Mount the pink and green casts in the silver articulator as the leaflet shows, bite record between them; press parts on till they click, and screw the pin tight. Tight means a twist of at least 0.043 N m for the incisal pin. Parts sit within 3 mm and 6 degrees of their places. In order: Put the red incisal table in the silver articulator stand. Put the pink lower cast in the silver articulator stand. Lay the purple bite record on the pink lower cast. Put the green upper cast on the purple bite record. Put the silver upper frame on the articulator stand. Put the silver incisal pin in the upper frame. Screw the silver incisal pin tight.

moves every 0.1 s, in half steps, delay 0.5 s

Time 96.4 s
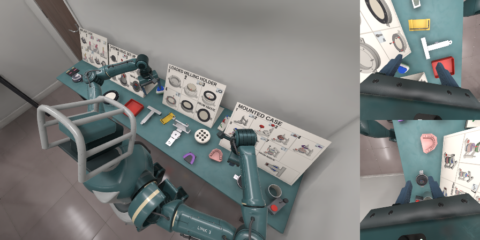C556 R544682309499600500553500585042e535643239 L438682429500600499413500451088e365641419

R586538414499588498500 L499516595503426501500
R584536417499584498500 L500514576502440499500
R570528431499570498500 L501510555502458499500
R555520445499556498500 L503506537502472499500
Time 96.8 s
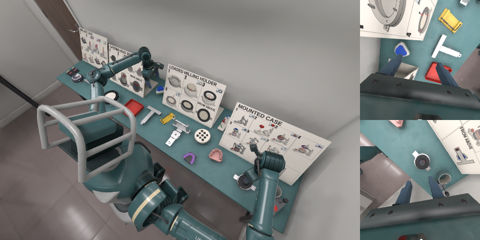C556 R563690291500600500594500535042e531650226 L437687452500600499459499409088e369643421

R539514462499540498500 L503502519502486499500
R528510475499526498500
R514506488499514498500
hold
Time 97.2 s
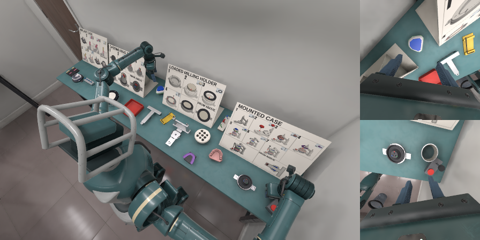C556 R581698274500600500596500473042e529654222 L436690471500600499509499400088e379643422

R501500502500500500500
hold
hold
R499510503 L500514500
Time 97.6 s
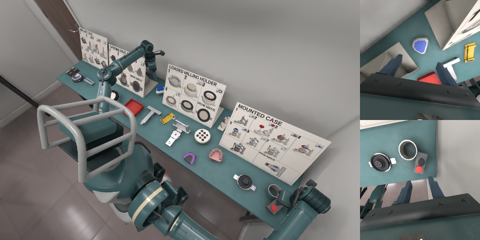C556 R588700267500600500586500449042e529654222 L436691474500600500518500402088e382643422

R496526506 L500532500
R495548507e496500497 L502558499
R495562507 L504576500
R498568505 L503590501
R498570501 L503592501e502530504
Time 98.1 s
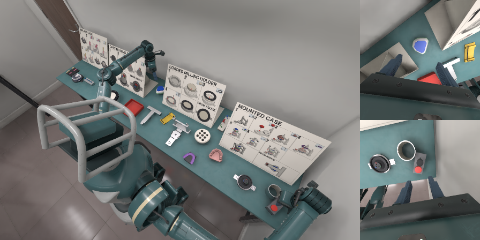C556 R589701266500600500585500447042e529654222 L436691474500600500518500402088e382643422

R500562500 L503592501e506530504
R500550500 L504588500e511532504
R500536500 L503576501
R500522500 L502562499
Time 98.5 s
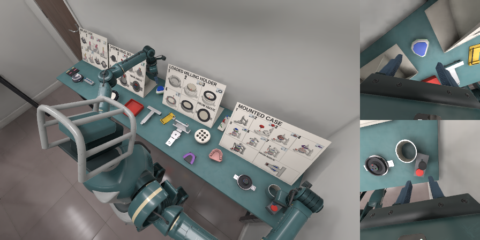C556 R588710268500600500585500447042e529655222 L437702474500600500517500402088e382648423

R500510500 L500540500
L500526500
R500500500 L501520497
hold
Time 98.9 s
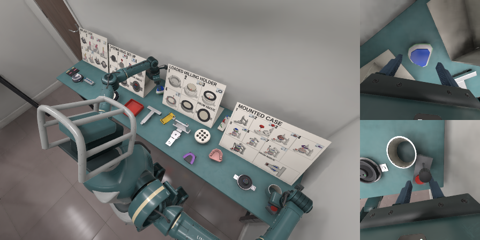C556 R588723268499600500585500447042e530657223 L437721474500600500518500402088e383655424

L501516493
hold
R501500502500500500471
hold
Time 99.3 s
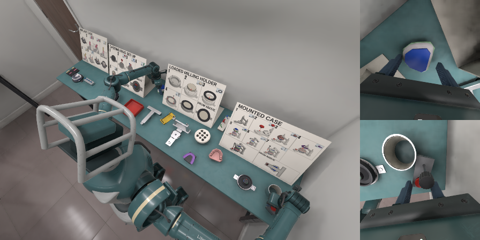C556 R588726268500600500585500447042e530657223 L437729475500600502518501402089e384658424

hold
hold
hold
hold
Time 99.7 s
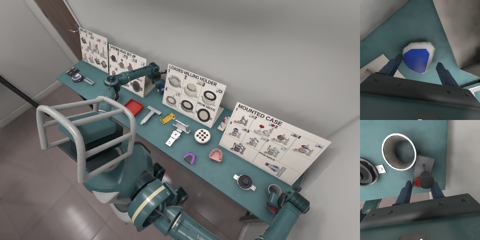C556 R588726268500600500585500447042e530658223 L437730475500600503518503402089e383658424

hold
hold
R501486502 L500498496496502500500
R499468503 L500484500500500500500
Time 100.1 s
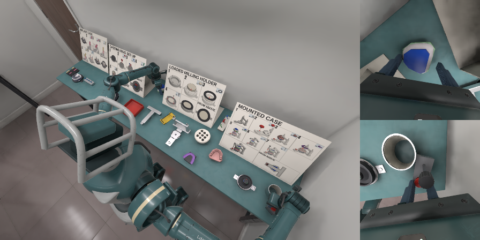C556 R588726268500600500585500447026e530658223 L437730475500600503518503402089e383658424

R488442511500496500500 L501472502
R469428523500490500500 L501466502
R439440547500478500500 L504470503497498499500
R409466568500468500500 L508476507496494500500
R393488581501464502500 L512482510496492500500
R390498583501464502500 L513490512496494500500
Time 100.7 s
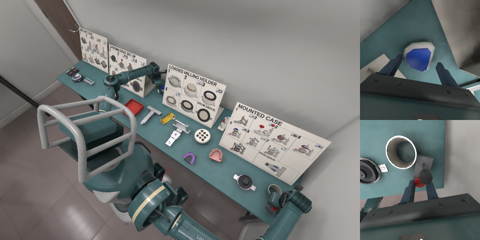C556 R588721268500600500585500447026e529657222 L437728475500600504518504402088e383658424

R386502585499462503500 L508496507
R384504586499462503500e517484529
R388504584501462502500
R388502584501462502500
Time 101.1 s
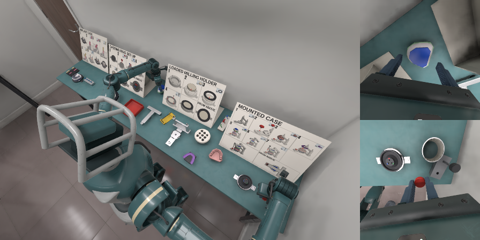C556 R573711279501600500593499463026e527656219 L438722476500600502521502402088e384656424

R386502585501462502500
R385504587501462502500
R385502587501462502500
R386504585501462502500e529476615
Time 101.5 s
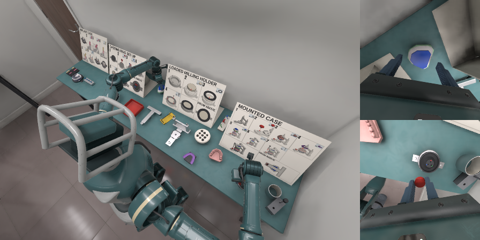C556 R549711296501600500599499490026e529655222 L440721477500600500523500403088e388656424

R386502585501462502500e521474626
R385502583501462502500e509476637
R384502586501462502500e498484642
R386502585501462502500e482488646
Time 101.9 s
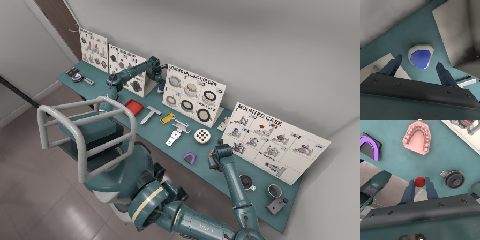C556 R528711311501600500599499514026e536651237 L440721477500600500523500403088e388656424

R386502585501462502500e467492647
R387504582501464502500e452498641
R387504582501464502500e440500634
R390506580501464502500
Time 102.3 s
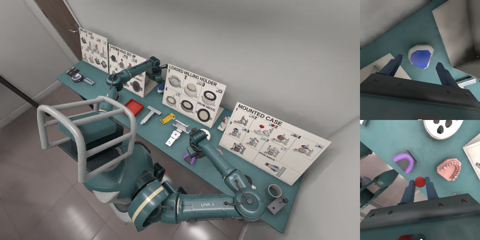C556 R501711330501600500590499544026e540646263 L440721477500600500523500403088e388656424

R408514567503470501500
R431524550503476501500
R460530532503486501500
R483528515500494500500
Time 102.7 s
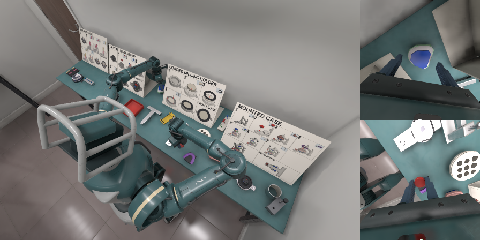C556 R480712345501600500577500564026e534644294 L440721477500600500523500403088e388656424

R496518504500498500500
hold
hold
hold
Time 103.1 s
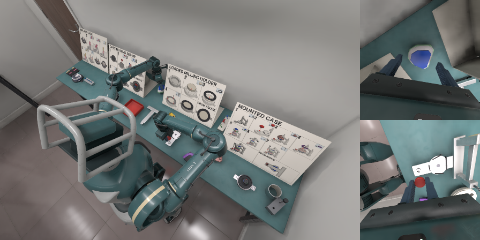C556 R459715359500600500559500581026e520646315 L440721477500600500523500403088e388656424

hold
R502510499 L500512500500498500500
R503522496 L499526498
R502532495 L499538498498498501500e509512500
R501536493 L500544500e511514499
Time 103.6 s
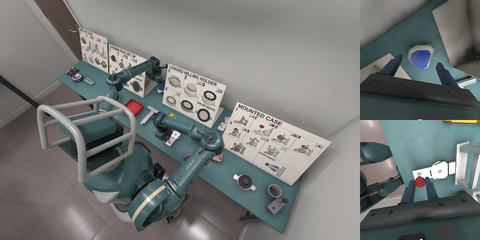C556 R458718360500600500558500582026e518649318 L440721477500600500523500403088e388656424

R502532495 L503536501e509512500
R501524497 L500524500
R500516500
R500512500 L500502500
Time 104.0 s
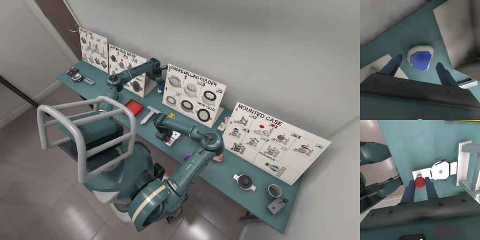C556 R458721360500600500558500582026e518650318 L440724477500600500524500403088e388657424

R500510500
R502508499
R502508499
hold
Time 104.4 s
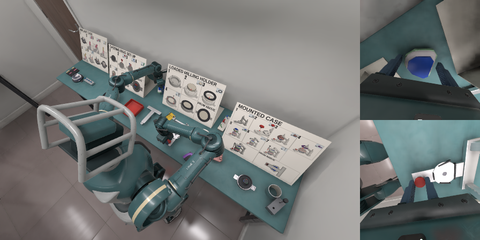C556 R458727359500600500558500582026e519653318 L440731477500600499524499403088e390660424

R502506499
R502504499
R502502499
hold
L500500500
hold
R502502499500500500515 L500500500500500500469
R502502499500500500513
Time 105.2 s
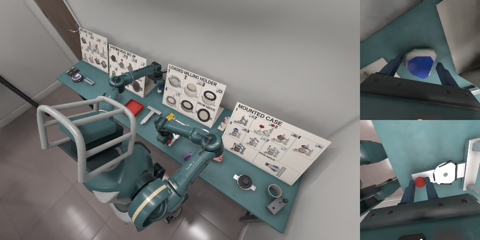C556 R458728359500600500558500582026e519654319 L440731477500600500524500403088e390660424

hold
hold
hold
hold
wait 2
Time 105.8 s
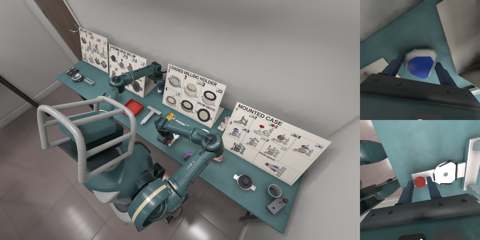C556 R458729359500600500558500582039e519654318 L440732477500600499524500403078e390660424

R500486500 L500486500
R504472500500504500540 L500468500
R521452494500526500540 L499436498
R540440486498550501540 L496410493
R561446478498572501536 L490386485
R571464473500584500500 L478382471e449446492
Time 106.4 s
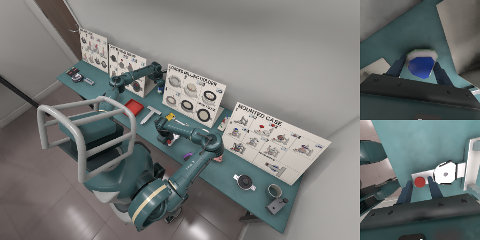C556 R458728359500600500558500582039e519654318 L440731477500600499524500403071e390660424

R578476472500592500500e540476433 L457404441e417456491
R578484472500592500500e535480433 L440440416500504500500e391478484
R576490473500592500500e531486433 L437468406500522500500e392498481
R579494474500594500500e529492434 L446480406498546501500e407508475
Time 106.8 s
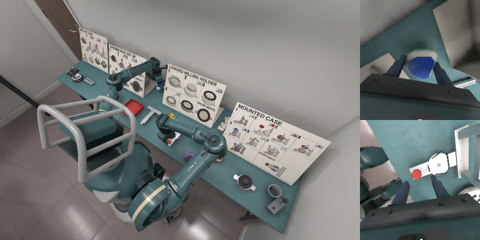C556 R462721358500600500568500573056e522649314 L439722477500600500524500403071e387655424

R580498473500594500500e525494434 L464484420498564501500
R579500474500592500500e521498435 L480484438498574501500
R579498474500592500500e516494438 L490484449499578503500
R579498471500592500500 L494482454499580503500
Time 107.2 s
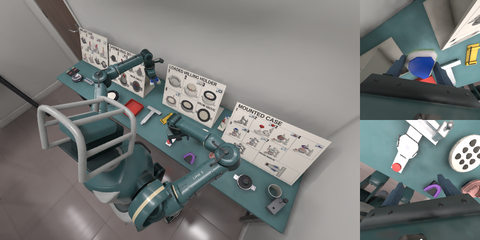C556 R479713352500600500599500512087e531644300 L431700465500600501523501403071e370646422

R578498472500592500500 L494484456498578501500
R578500472498592501500 L494486456500578500500
R579500474497592499500 L494494456500576500500
R576500473499590498500 L494502458500574500500
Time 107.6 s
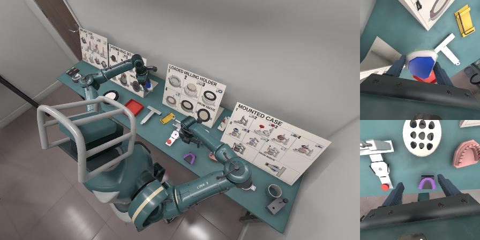C556 R493713348499600501588501453087e536643285 L424696450500600501489501401071e355648417

R569498476500580500500 L494522462498566501500
R559498479500568500500e500496469 L496538471498554501500
R544500485500550500500 L498542483500534500500
R527500491499532498500 L498532492500514500500
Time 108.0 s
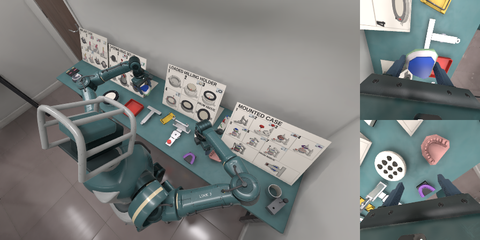C556 R512712341499600501531501405087e539643272 L422693439500600500430500428071e351649416

R512500496499516498500 L501516497
L500504500
R500500500
hold
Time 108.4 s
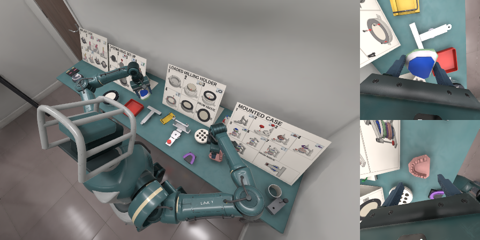C556 R527712337499600500472500404087e540643264 L421697431500600500405500469071e348651415

hold
hold
R500512500
R498528501
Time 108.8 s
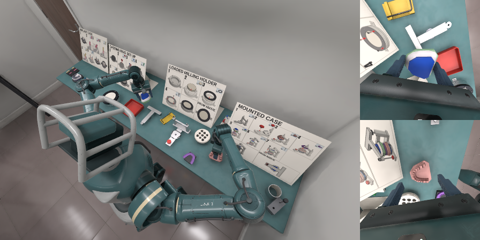C556 R530712336500600500457500410087e540643262 L421701430500600500403500475071e348652415

R496550500
R496564500500498500500
R498564501
R500554500
R500536500
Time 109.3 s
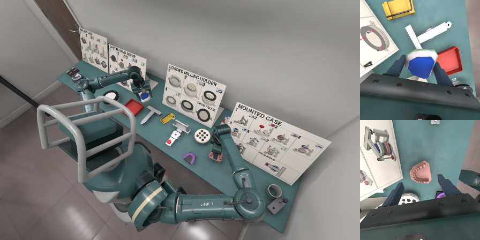C556 R530714336500600500458500409087e540643262 L421701430500600500403500475071e348652414

R500524500
hold
hold
hold
